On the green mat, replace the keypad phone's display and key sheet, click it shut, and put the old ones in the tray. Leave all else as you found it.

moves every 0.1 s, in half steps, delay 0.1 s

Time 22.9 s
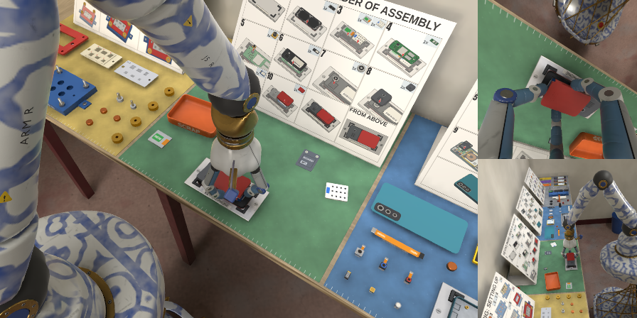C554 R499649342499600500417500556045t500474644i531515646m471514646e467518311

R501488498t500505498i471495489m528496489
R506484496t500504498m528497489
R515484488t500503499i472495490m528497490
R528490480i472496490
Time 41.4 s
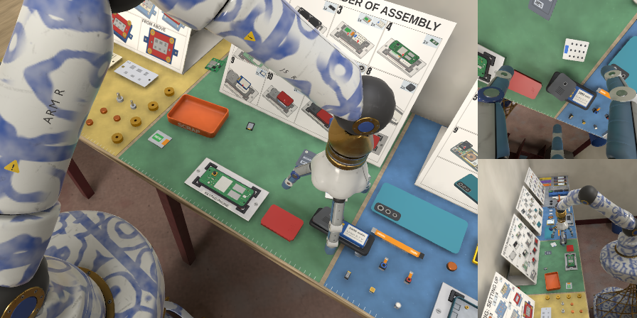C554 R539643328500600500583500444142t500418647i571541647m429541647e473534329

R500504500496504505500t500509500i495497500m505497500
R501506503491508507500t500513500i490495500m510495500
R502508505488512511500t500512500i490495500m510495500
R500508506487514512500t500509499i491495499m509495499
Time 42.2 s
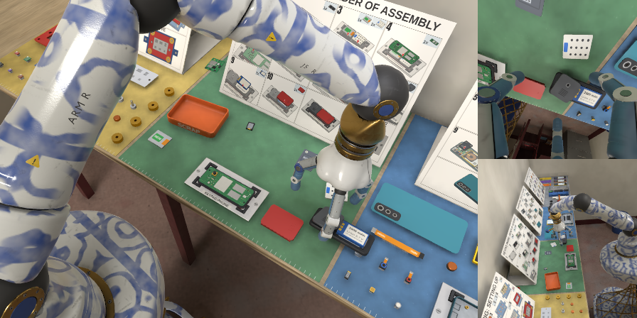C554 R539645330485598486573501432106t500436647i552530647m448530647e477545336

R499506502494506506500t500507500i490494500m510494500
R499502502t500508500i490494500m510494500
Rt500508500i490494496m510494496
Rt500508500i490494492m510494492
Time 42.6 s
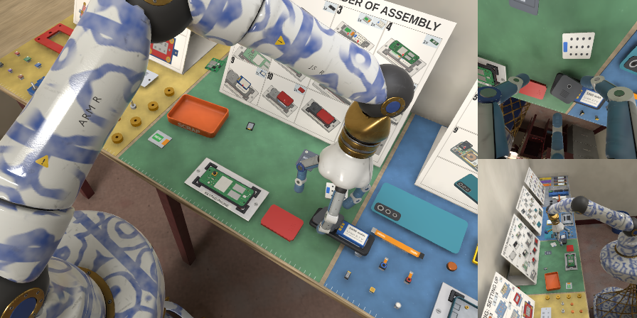C554 R539646330482597483571501430081t500445647i540523646m460523646e478547337

Rt500508500i496497497m504497497
Rt500509499i496498495m504498495
Rt500512493
Rt500507496i497499499m503499499
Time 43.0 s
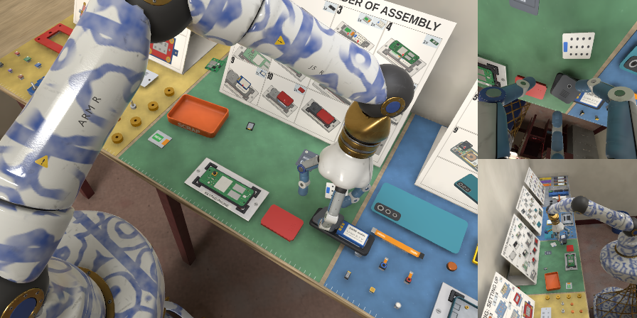C554 R539646330482597483571501430063t500457645i533519640m468519639e478547337

Rt500506500i492495496m508495496
Rt500502498i500500499m500500499
Rt500504498i497498499m502498499
Rt500509495i493496498m506496498
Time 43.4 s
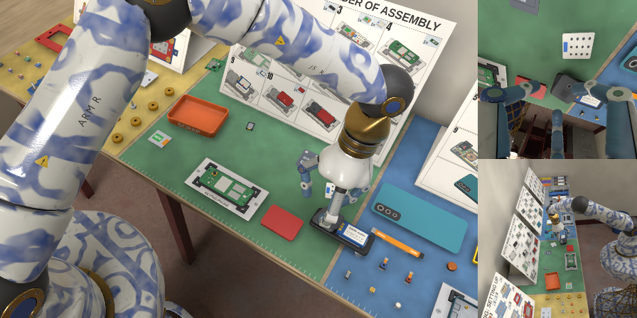C554 R539646330482597483571501430053t500462642i529517638m471517637e478547337

Rt500499498i503501501m497502501
Rt500498498
hold
Ri503502500
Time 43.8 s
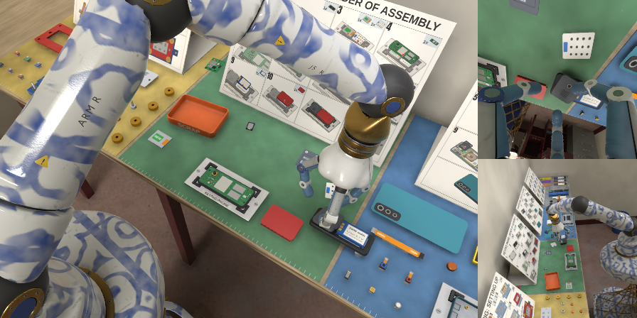C554 R539646330482597483571501430056t500463639i531517638m469518638e478547337

hold
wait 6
R500506500
R500514500
R500522500
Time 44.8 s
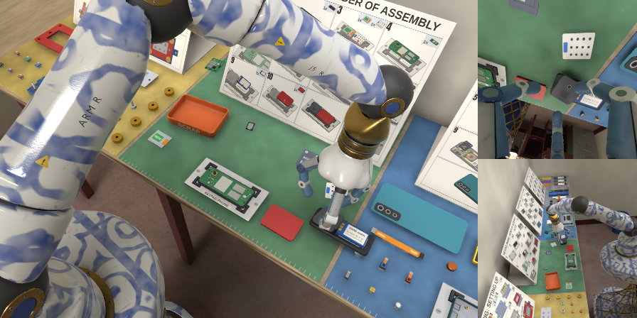C554 R539647330482597483571501430058t500463638i532518638m468519638e479548337

R500524500498500499500
R500520500
R500516500t500502498i497499497m502498497
R500510500t500506494i496498494m504497494
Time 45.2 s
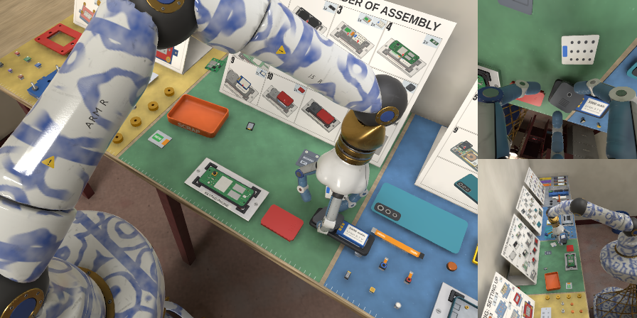C554 R539652330482597483571500430057t500464638i531518638m468518638e480551338

R500504500i496498495m504497495
Rt500503496i500500499m500501500
R500500500i500501501
hold
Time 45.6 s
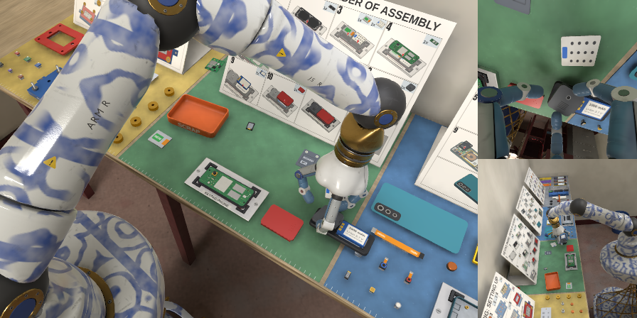C554 R539652330482597483571500430052t500469632i530517634m469517635e480551339

Rt500501500i500500501
Rt500503500
hold
hold
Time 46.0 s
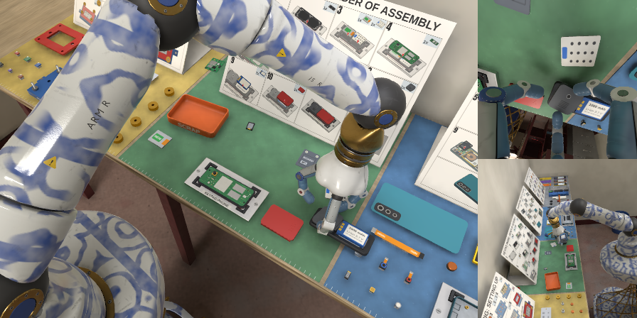C554 R539652330482597483571500430050t500471632i530517635m469518636e480551339

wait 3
Rt500498501
Ri496498499m504497499
Rt500498500i498499497m502498497
Rt500502500i499500500m501499499
Ri500501500m500501500
Rt500502500
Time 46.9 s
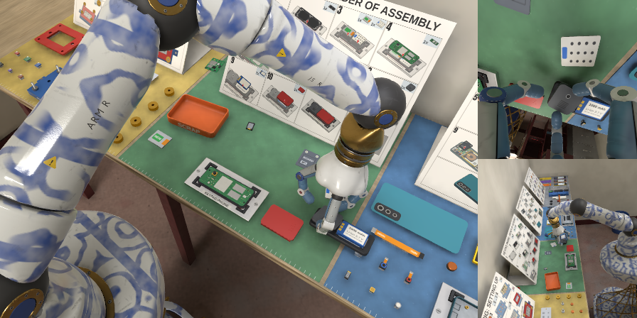C554 R539652330482597483571500430050t500470633i530516634m470516635e480551339

hold
hold
Rt500496501i498499499m502499499
Rt500498501i496498499m504498499
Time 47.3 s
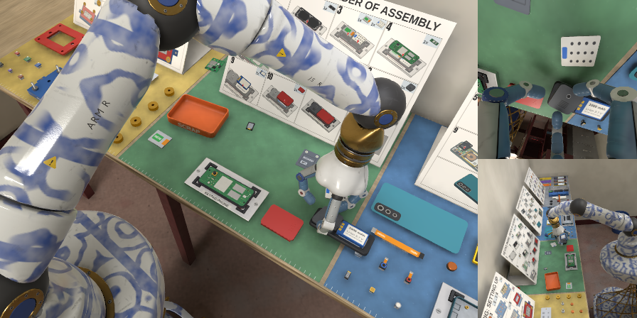C554 R539652330482597483571500430049t500471633i530517635m470517636e480551339

hold
Ri496498499m504498499
hold
hold
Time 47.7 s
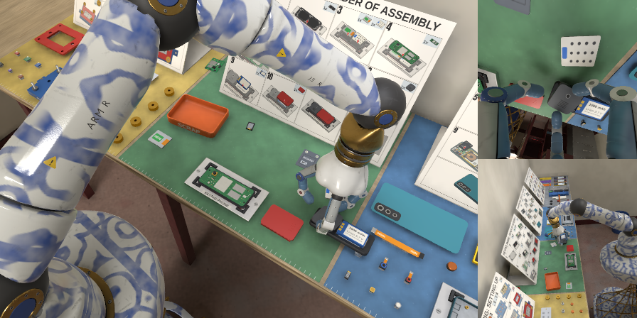C554 R539652330482597483571500430050t500469634i530516635m470516635e480551339

hold
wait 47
R500496500
R502492501
R502486501
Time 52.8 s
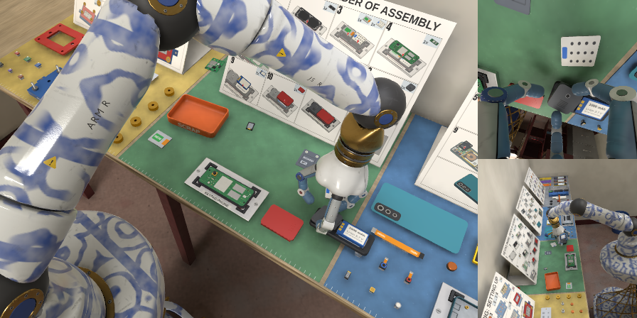C554 R539652330482597483571500430049t500470634i530516635m470516635e480551338

R500482500
R500482500
R500486500
R500492500
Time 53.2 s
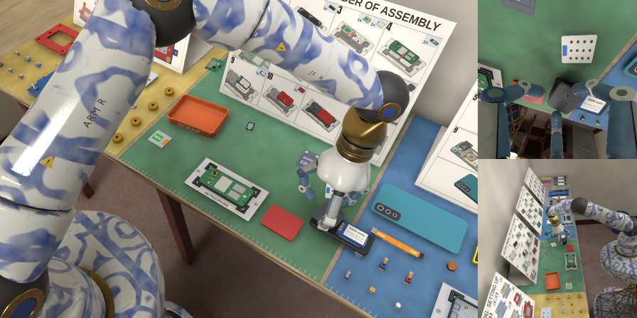C554 R539649330482597483571500430049t500470634i530516635m470516635e479549338

hold
hold
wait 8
R500492500
R497484503
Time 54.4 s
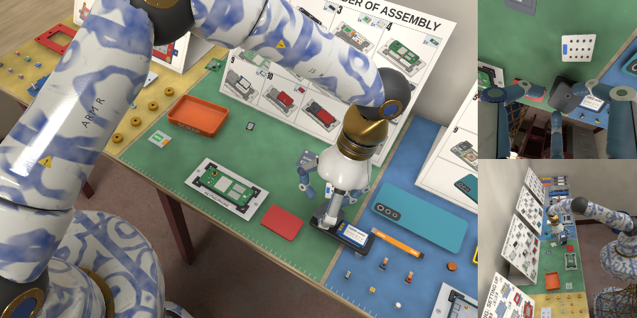C554 R539648330482597483571500430049t500470634i530516635m470516635e479549338

R485484507502500501500
R468490512503498499500
R450496523504496499500e457476508
R434500530505496498500e445474511
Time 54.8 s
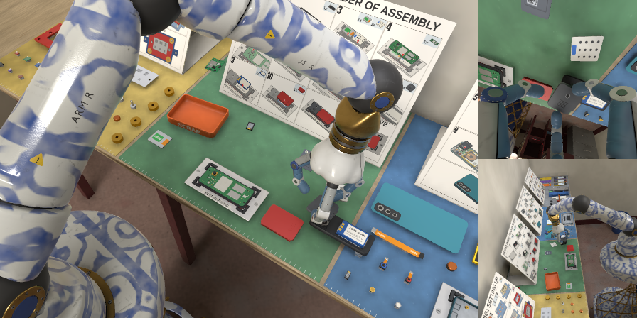C554 R535645332483597484572501430049t500470634i530516635m470516635e476545338

R422502536507496498500
R413504537507494498500
R410504540507494498500
R409504542507494498500
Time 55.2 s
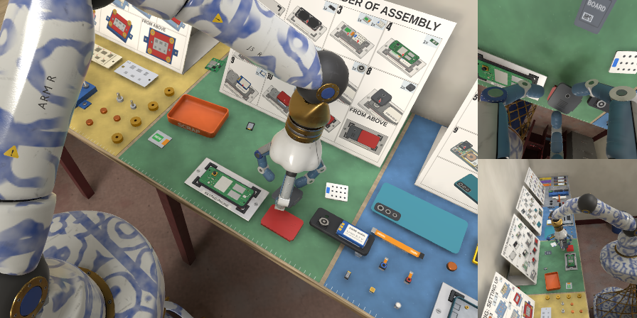C554 R518646340486598488575503433049t500470634i529516635m470516635e463539339

R411502541507494498500
R412502539508494496500e436474490
R410504540508494496500e436476488
R410504540507494498500e441478486
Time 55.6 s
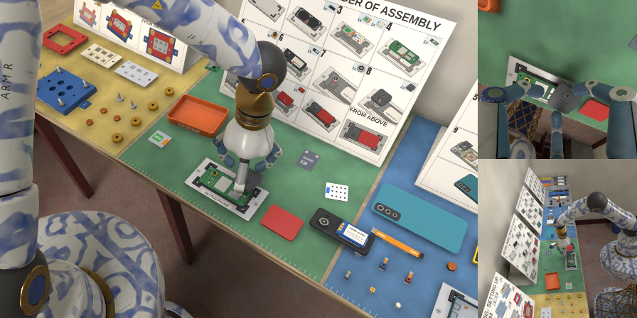C554 R499647349489599493577504437049t500470634i529516635m470516635e449532337

R410504540509494499500e444480485
R410504540509492499500
R412504539508494496500
R419504537508494496500
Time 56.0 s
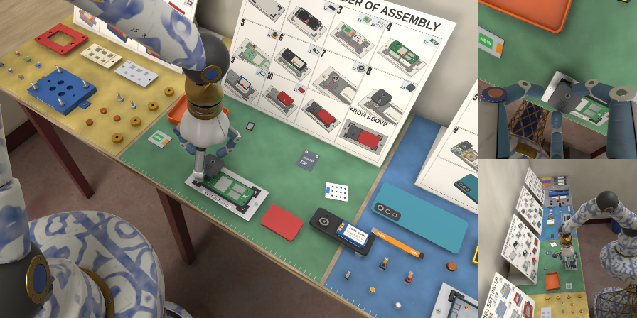C554 R480648358491600498581506441049t500470634i529516635m470516635e437527334

R432508531
R448514522504496499500
R470518513
R487518506
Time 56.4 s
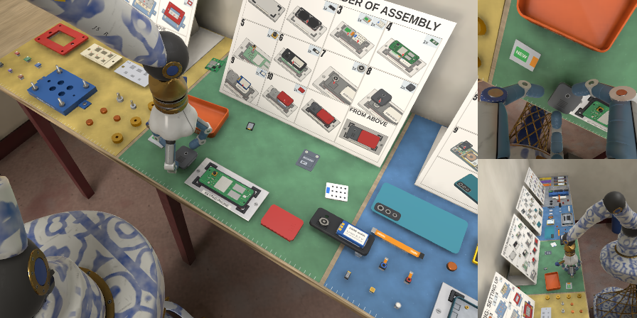C554 R467650364493600502583507444049t500470634i529516635m470516635e429526332

hold
hold
hold
R500500500
hold
